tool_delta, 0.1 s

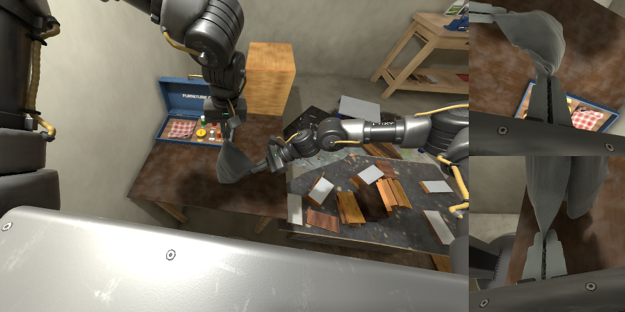R 80 542 302, -75 65 -11, -14 0 99, 2. L -27 378 339, -2 100 2, -100 -2 -6, 2. Head 8 56. Camera 718, 0 83 56, 100 0 0

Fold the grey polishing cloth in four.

R497494486497491502498 L506501504501500481503
